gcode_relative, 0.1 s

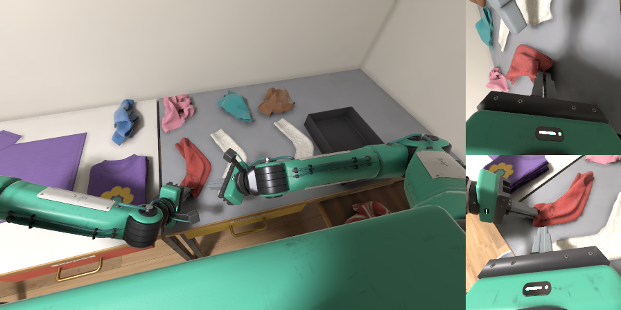R 415 -15 864, 40 65 -64, 86 -51 1, 0. L 433 73 817, 64 -37 -67, -58 33 -74, 4. Base. Head -12 54. Camera 126 -15 1412, 57 -12 -81, -21 -98 0

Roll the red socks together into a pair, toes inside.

T1 G91 G1 X1.5 Y-1.0 Z0.1 A0.0 B0.0 C0.0 S1.1
T2 G91 G1 X0.8 Y-0.7 Z2.7 A2.0 B3.2 C-0.2 S4.7
